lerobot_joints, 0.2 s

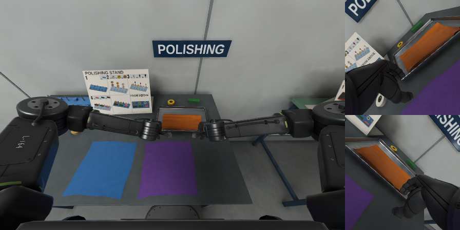R joints 90 46 -122 121 30 -64 101, 476 -156 86, 1 0 -100, 100 -2 1, 42, tips 13 12 105, 17 67 105, 4 67 105, -10 66 102, -24 69 92. L joints 85 32 -115 116 33 -70 102, 481 73 86, 1 0 -100, -100 2 -1, 42, tips 13 -12 105, 18 -67 105, 3 -67 105, -10 -66 102, -23 -67 92. Torso joints 808. Base. Head 0 48. Camera 133 -1 626, 67 0 -75, 0 -100 0
{"right_j1.pos": 90.2, "right_j2.pos": 45.8, "right_j3.pos": -122.0, "right_j4.pos": 121.4, "right_j5.pos": 29.8, "right_j6.pos": -63.6, "right_j7.pos": 100.6, "right_grip.pos": 52, "right_thumb_x.pos": 12.6, "right_thumb_y.pos": 12.1, "right_thumb_z.pos": 104.6, "right_index_x.pos": 17.4, "right_index_y.pos": 67.0, "right_index_z.pos": 105.1, "right_middle_x.pos": 3.6, "right_middle_y.pos": 66.7, "right_middle_z.pos": 105.4, "right_ring_x.pos": -10.5, "right_ring_y.pos": 66.0, "right_ring_z.pos": 102.3, "right_little_x.pos": -23.6, "right_little_y.pos": 69.5, "right_little_z.pos": 91.9, "left_j1.pos": 85.2, "left_j2.pos": 32.5, "left_j3.pos": -115.0, "left_j4.pos": 116.0, "left_j5.pos": 32.6, "left_j6.pos": -70.2, "left_j7.pos": 102.1, "left_grip.pos": 52, "left_thumb_x.pos": 12.9, "left_thumb_y.pos": -12.3, "left_thumb_z.pos": 104.6, "left_index_x.pos": 17.6, "left_index_y.pos": -66.6, "left_index_z.pos": 105.0, "left_middle_x.pos": 3.0, "left_middle_y.pos": -66.6, "left_middle_z.pos": 105.1, "left_ring_x.pos": -10.4, "left_ring_y.pos": -66.0, "left_ring_z.pos": 102.2, "left_little_x.pos": -23.4, "left_little_y.pos": -67.3, "left_little_z.pos": 92.1, "t1.pos": 807.6, "forward.pos": 0.0, "left.pos": 0.0, "turn_left.pos": 0.0, "pan.pos": -0.1, "tilt.pos": 48.0}

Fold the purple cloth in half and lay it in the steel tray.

{"right_j1.pos": 87.4, "right_j2.pos": 43.6, "right_j3.pos": -123.5, "right_j4.pos": 126.8, "right_j5.pos": 24.6, "right_j6.pos": -69.3, "right_j7.pos": 106.7, "right_grip.pos": 55, "right_thumb_x.pos": 12.7, "right_thumb_y.pos": 10.8, "right_thumb_z.pos": 104.6, "right_index_x.pos": 17.3, "right_index_y.pos": 67.8, "right_index_z.pos": 105.0, "right_middle_x.pos": 3.6, "right_middle_y.pos": 67.5, "right_middle_z.pos": 105.3, "right_ring_x.pos": -10.8, "right_ring_y.pos": 68.3, "right_ring_z.pos": 102.2, "right_little_x.pos": -23.6, "right_little_y.pos": 70.1, "right_little_z.pos": 91.9, "left_j1.pos": 83.2, "left_j2.pos": 36.2, "left_j3.pos": -117.7, "left_j4.pos": 124.2, "left_j5.pos": 26.8, "left_j6.pos": -74.7, "left_j7.pos": 107.2, "left_grip.pos": 53, "left_thumb_x.pos": 13.0, "left_thumb_y.pos": -11.1, "left_thumb_z.pos": 104.6, "left_index_x.pos": 17.6, "left_index_y.pos": -67.4, "left_index_z.pos": 104.9, "left_middle_x.pos": 3.1, "left_middle_y.pos": -67.4, "left_middle_z.pos": 105.1, "left_ring_x.pos": -10.8, "left_ring_y.pos": -68.3, "left_ring_z.pos": 102.2, "left_little_x.pos": -23.3, "left_little_y.pos": -69.8, "left_little_z.pos": 91.7, "t1.pos": 806.3, "forward.pos": 0.0, "left.pos": -0.1, "turn_left.pos": 0.0, "pan.pos": -0.1, "tilt.pos": 48.0}
